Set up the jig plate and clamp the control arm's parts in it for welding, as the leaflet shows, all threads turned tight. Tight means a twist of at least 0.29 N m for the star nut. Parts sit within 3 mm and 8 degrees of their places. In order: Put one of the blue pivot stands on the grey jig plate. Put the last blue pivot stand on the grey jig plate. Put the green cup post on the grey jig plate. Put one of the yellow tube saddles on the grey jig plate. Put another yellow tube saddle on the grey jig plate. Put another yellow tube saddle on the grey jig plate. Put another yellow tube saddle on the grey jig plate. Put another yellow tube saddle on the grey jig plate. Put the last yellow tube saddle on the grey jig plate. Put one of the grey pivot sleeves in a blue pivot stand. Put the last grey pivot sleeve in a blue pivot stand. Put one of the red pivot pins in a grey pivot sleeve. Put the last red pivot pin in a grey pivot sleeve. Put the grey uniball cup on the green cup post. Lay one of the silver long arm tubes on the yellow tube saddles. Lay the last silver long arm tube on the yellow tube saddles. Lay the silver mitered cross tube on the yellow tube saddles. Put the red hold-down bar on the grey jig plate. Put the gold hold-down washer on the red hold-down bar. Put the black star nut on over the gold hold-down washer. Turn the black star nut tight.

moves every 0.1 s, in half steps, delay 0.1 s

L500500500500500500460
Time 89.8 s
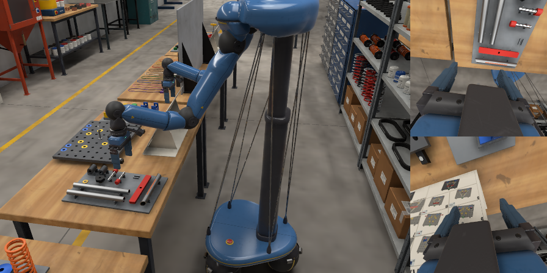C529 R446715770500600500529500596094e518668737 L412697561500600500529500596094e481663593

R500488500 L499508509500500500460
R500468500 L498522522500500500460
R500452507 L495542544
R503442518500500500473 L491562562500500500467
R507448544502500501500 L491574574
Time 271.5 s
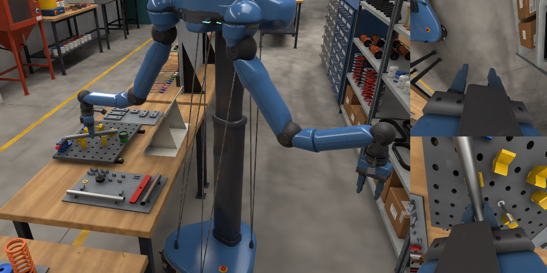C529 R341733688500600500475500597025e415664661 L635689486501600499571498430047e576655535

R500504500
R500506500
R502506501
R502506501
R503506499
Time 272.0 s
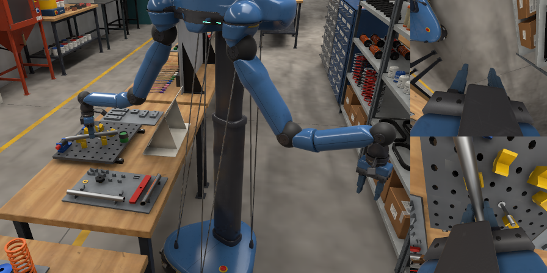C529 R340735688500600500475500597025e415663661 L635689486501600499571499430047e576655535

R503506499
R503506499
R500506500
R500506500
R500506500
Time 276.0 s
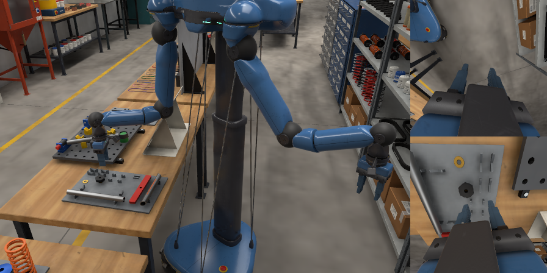C529 R376732612500600501506499600043e449674644 L635689486501600499571499430047e576655535

R542504402497512501500
R543504400497512501500
R545502401498512499500
R544502403498512499500
R541504403498512499500
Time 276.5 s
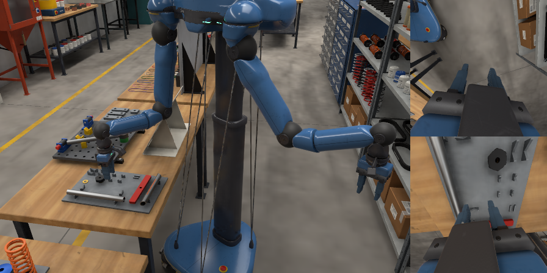C529 R388733585499600501517499599043e448674640 L635689486501600499571499430047e576655535

R539510411498510499500
R532516426498508499500
R518518455
R507518481
hold
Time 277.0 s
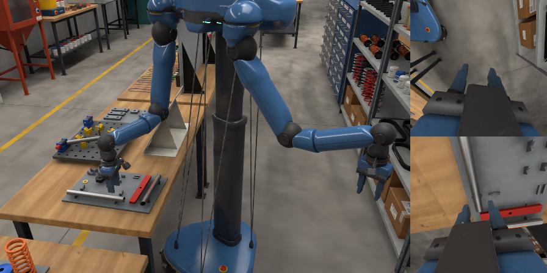C529 R396737567500600501524500597043e444672631 L635689486501600499571499430047e576655535

hold
R499500502
hold
hold
hold
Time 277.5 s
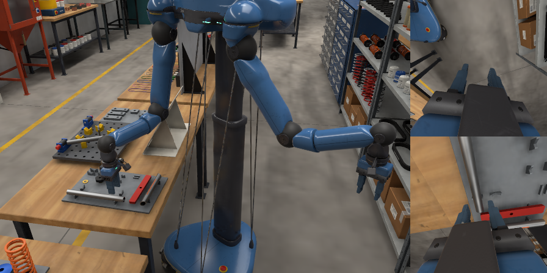C529 R396737567500600500524500597043e444672630 L635689486501600499571499430047e576655535

R484504504
R463510508
R436516513500502500500
R417520518
R414524519
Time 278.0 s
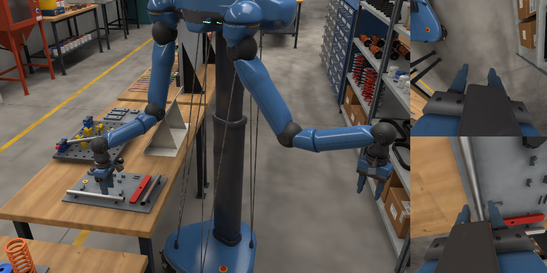C529 R386740569500600500524500597043e440671628 L635689486501600499571499430047e576655535

R423524517
R452530511
R478538506
R494532503
R498520499
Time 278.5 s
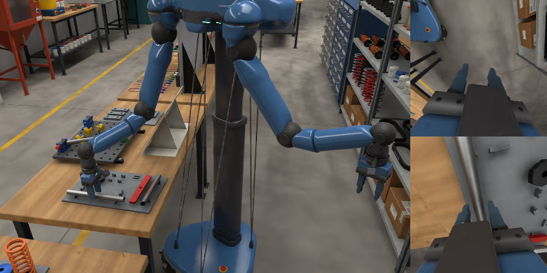C529 R372749572500600500524500597043e429667623 L635689486501600499571499430047e576655535

R501510498
hold
R500500500
R500500500500500500472
hold
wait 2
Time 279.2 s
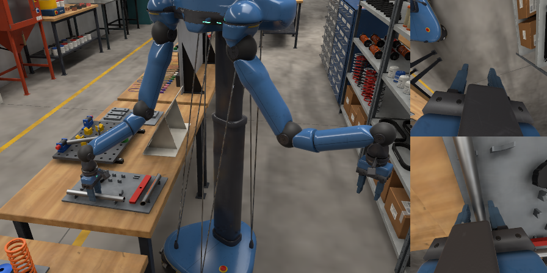C529 R372751572500600500524500597043e428667622 L635689486501600499571499430047e576655535

hold
R500500500
hold
hold
R499482502
R499462509
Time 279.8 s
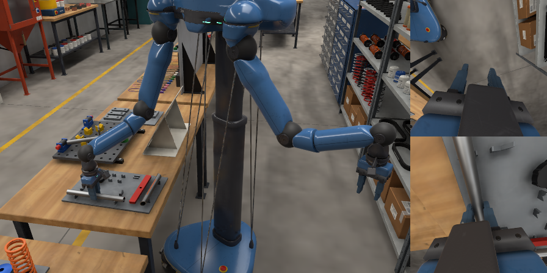C529 R372751572500600500524500597025e428667622 L635689486501600499571499430047e576655535

R495448536500502500500
R492442565500506500500
R489450586500508500500
R486464599500508500500
R484474602500508500500
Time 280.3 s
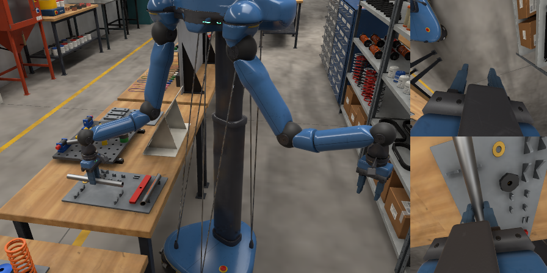C529 R370738587500600499529501596025e434671631 L635689486501600499571499430047e576655535

R483476604502508501500
R484476602503508499500
R486478603503508499500
R485478605502508501500
R485478605500508500500
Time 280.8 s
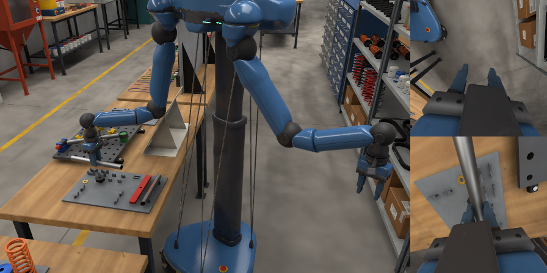C529 R365732616500600500536500593025e440673641 L635689486501600499571499430047e576655535

R483478604500510500500
R483482604502510501500
R485484605503508499500
R485482605502508501500
R484482606502508501500
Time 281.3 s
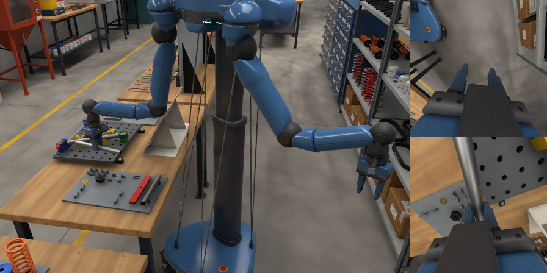C529 R361727644500600499543500590025e441673646 L635689486501600499571499430047e576655535

R484484606502508501500
R484484606500510500500
R484484606501510498500
R482486605503508499500
R482488605502508501500
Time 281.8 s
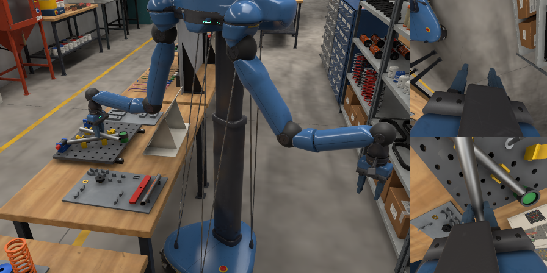C529 R357723673500600499550500586025e434672652 L635689486501600499571499430047e576655535

R484488606502508501500
R484488606502508501500
R484488606502508501500
R484490606500510500500
R484492606500510500500
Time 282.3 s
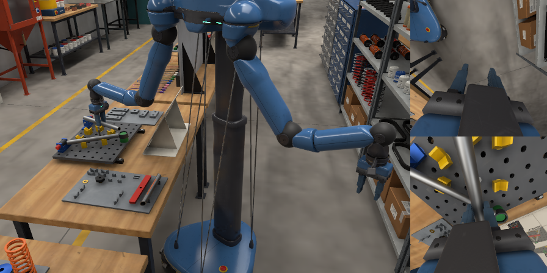C529 R352721702500600500557500582025e424667663 L635689486501600499571499430047e576655535

R484496602502508501500
R487508585502506501500
R490520564502504501500
R494536534
R497548510500502500500
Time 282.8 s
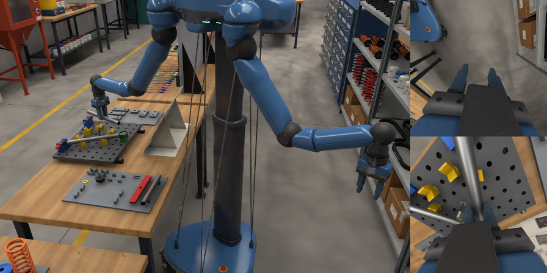C529 R349725725500600500562500579025e414658677 L635689486501600499571499430047e576655535

R499542497
R501524498
R500508500
hold
hold
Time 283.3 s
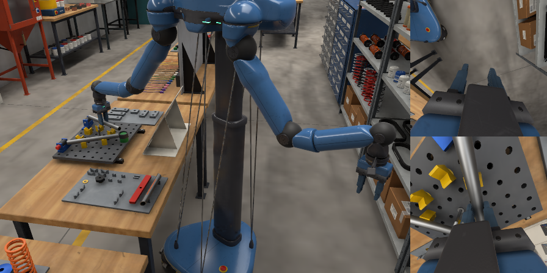C529 R349733725500600500562500578025e412656680 L635689486501600499571499430047e576655535

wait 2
R499500497
R499504497
R499506497
R501506498502498501500
R501506498
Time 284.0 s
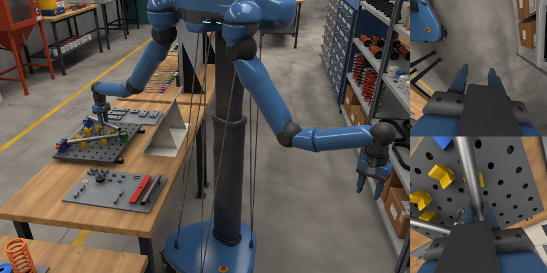C529 R348734725500600500562500578025e411656680 L635689486501600499571499430047e576655535

R501506498500500500500
R501504498
R503506499
R503506499
R500506500
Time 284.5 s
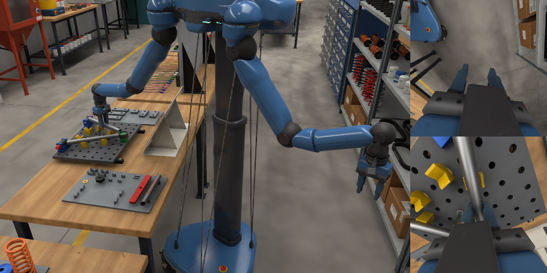C529 R349737724500600500562500579025e411656679 L635689486501600499571499430047e576655535

R500506500
R500506500
R500508500
R500508500
R500506500500500500518
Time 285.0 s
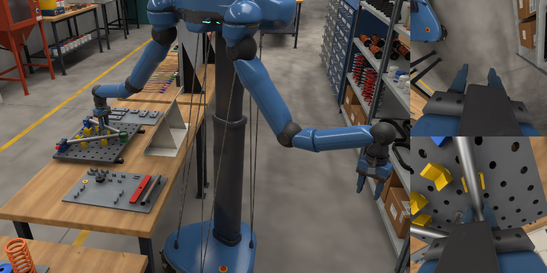C529 R349740724500600500562500579025e410654680 L635689486501600499571499430047e576655535

hold
hold
hold
hold
hold
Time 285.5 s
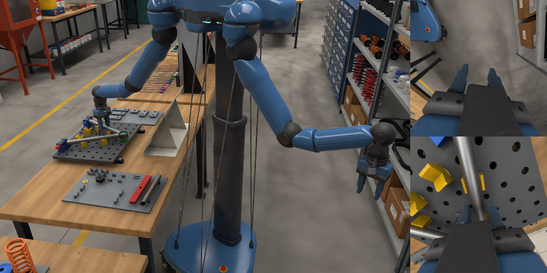C529 R349741725500600500562500579043e409654681 L635689486501600499571499430047e576655535

hold
hold
R500478500
R501454498
R501436498
R503428490500498500500
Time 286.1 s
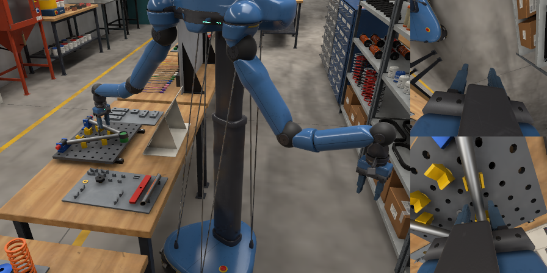C529 R349736724500600500562500578043e411656679 L635689486501600499571499430047e576655535

R507440460500488500500
R511462427499476497500
R515484404499468497500
R516498391500464500500
R520506388500462500500
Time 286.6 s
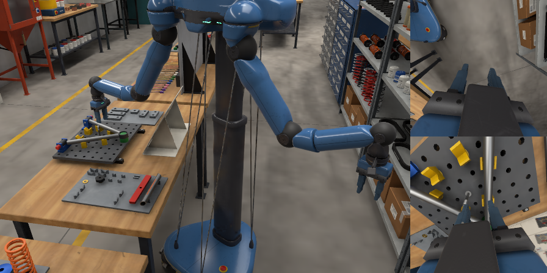C529 R351723711500600500549500587043e419664669 L635689486501600499571498430047e576655535

R524506389498460499500
R529506392498460499500
R532508396498462499500
R537508399498462499500
R540508401500460500500
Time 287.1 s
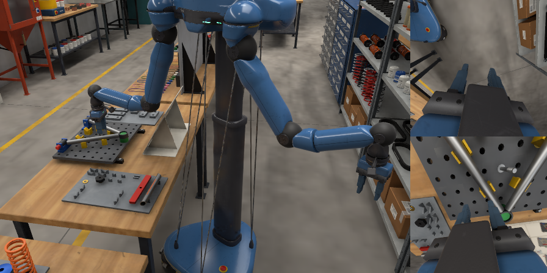C529 R358724681500600501514500599043e433671655 L635689486501600499571498430047e576655535

R545508404500460500500
R549506406498462499500
R553506410498462499500
R555508414498462499500
R561508417498462499500
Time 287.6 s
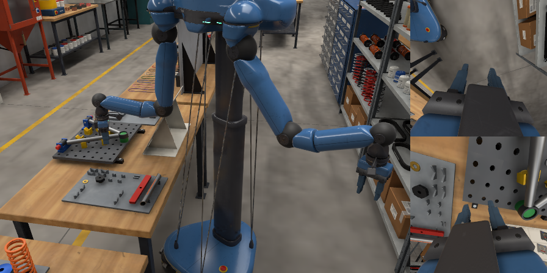C529 R370726654500600501477499597043e450674647 L635689486501600499571499430047e576655535

R564508419498462499500
R567508421498462499500
R571508423500462500500
R576508426500460500500
R580510431498460499500
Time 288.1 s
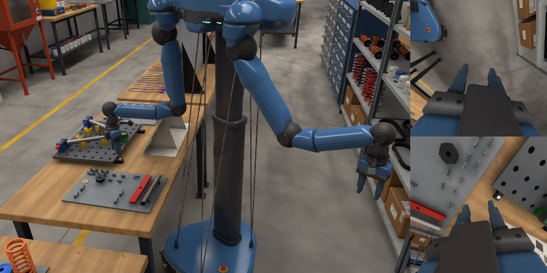C529 R389728632500600501444499583043e466674649 L635689486501600499571499430047e576655535

R585510434498462499500
R589508436498462499500
R592508438498462499500
R593510441498462499500
R597512446497462498500
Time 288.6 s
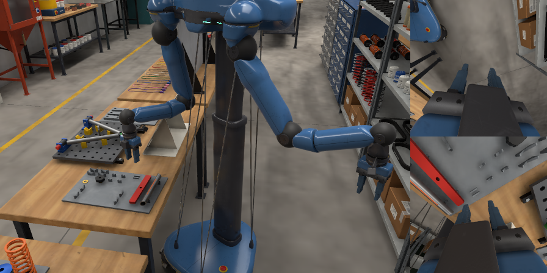C529 R412730614499600501417499556043e476671662 L635689486501600499571499430047e576655535

R596512448497464498500
R588518454498468499500
R574526462498474499500
R547526476499484497500
R519522488
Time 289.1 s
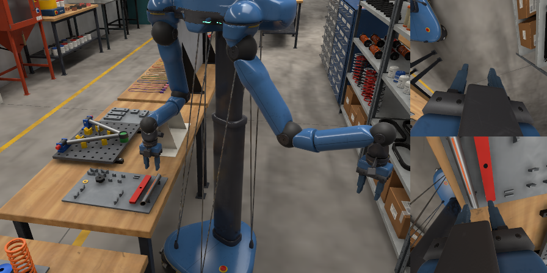C529 R437735601499600501404499527043e468669675 L635689486501600499571499430047e576655535

R505514496
R501504498498500499500
R500500500
hold
hold
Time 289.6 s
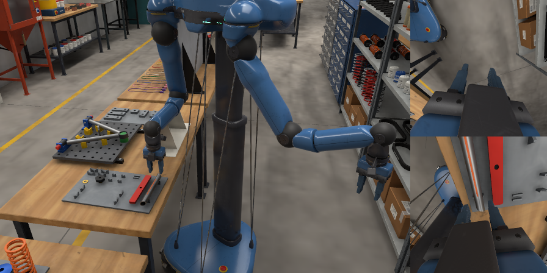C529 R439738600500600500403500524043e466670674 L635689486501600499571499430047e576655535

R495508481
R489516459
R481524433
R480530421
R484538437
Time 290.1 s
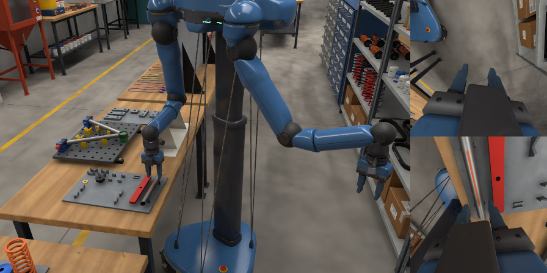C529 R437741592500600500403500525043e463672666 L635689486501600499571499430047e576655535

R491544464
R498536487500500500500
R501524498
R499512502
hold
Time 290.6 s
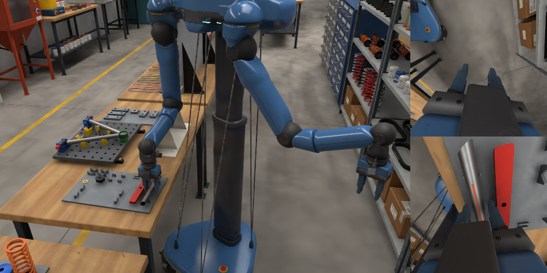C529 R435751582500600501403500524043e459674656 L635689486501600499571499430047e576655535

R500500500
R500500500500500500472
hold
hold
hold
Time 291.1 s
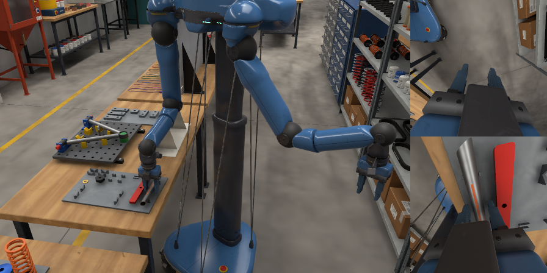C529 R435751582500600500403500524043e459674656 L635689486501600499571499430047e576655535

hold
hold
hold
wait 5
R496480502
R491458507
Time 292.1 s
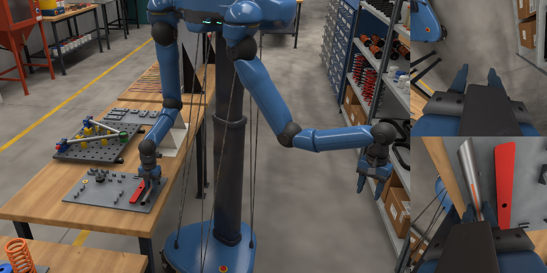C529 R435751582500600500403500524025e459674656 L635689486501600499571499430047e576655535

R476444525
R457442549
R442452566
R435464575
R432472580502498501500
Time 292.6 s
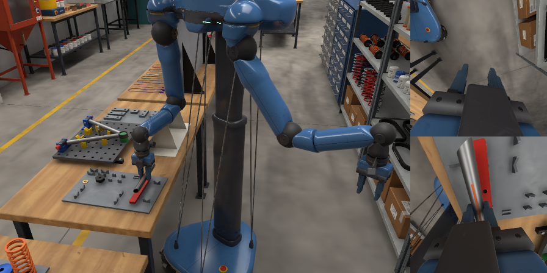C529 R426738592501600500403501524025e464673661 L635689486501600499571499430047e576655535

R429476581
R429478581
R430478579
R428476578
R427476580
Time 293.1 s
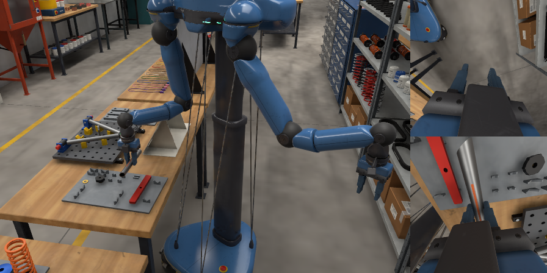C529 R407732613501600500403501523025e473672658 L635689486501600499571499430047e576655535

R429478581502498501500
R429476581
R427476580
R427476580
R429476581
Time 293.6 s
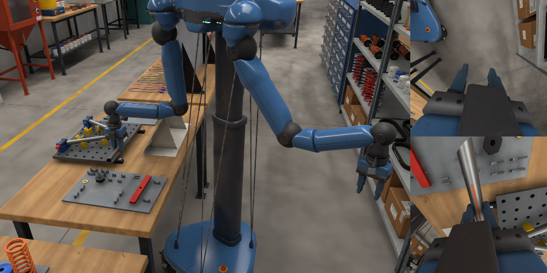C529 R387726635500600500403500523025e466674648 L635689486501600499571499430047e576655535

R429476581
R427476580
R427476580502498501500
R427474580
R427474580
